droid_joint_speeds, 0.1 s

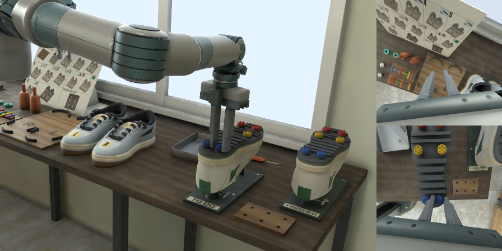R joints 40 86 -46 109 -95 85 -166, 449 -573 184, 0 0 -100, 13 -99 0, 30. L joints 87 68 -83 135 -87 94 -65, 426 330 260, 0 0 -100, 75 -66 0, 28. Torso joints 764. Base. Camera -356 -1381 637, 61 72 -33, 77 -63 6

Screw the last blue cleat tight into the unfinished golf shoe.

[0.00, -0.02, 0.01, -0.02, -0.01, 0.02, 0.98, 0.77, 0.00, 0.00, 0.00, -0.01, 0.00, 0.00, -0.01, 0.78, 0.000, 0.000, 0.000, 0.00]
